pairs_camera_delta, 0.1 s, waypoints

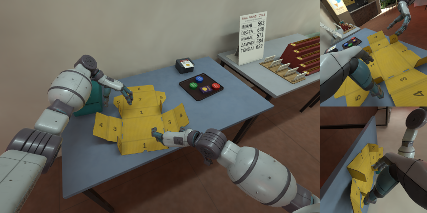R 43 120 756, -13 -21 97, -99 12 -10, 110, tips 21 -9 153, 30 119 155, 6 124 154. L -238 -21 877, 4 81 58, -99 12 -10, 113, tips 22 9 153, 30 -124 155, 5 -125 155. Base. Head -10 47. Camera 749, 0 -68 -73

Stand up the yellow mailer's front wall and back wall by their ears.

R: position x=+1 y=+16 z=+17 rotation rx=-0.6 ry=+0.0 rz=-0.1 grip=-25 thumb thumb_x=+0 thumb_y=+14 thumb_z=+0 index index_x=+0 index_y=-11 index_z=+0 middle middle_x=+0 middle_y=-15 middle_z=+0 | L: position x=+0 y=+12 z=+19 rotation rx=+0.5 ry=+0.6 rz=-0.4 grip=-24 thumb thumb_x=+0 thumb_y=-14 thumb_z=+0 index index_x=+0 index_y=+14 index_z=+0 middle middle_x=+0 middle_y=+14 middle_z=+0 | base forward=+0 left=+0 turn_left=+0.0 | head pan=+0.2 tilt=+0.4
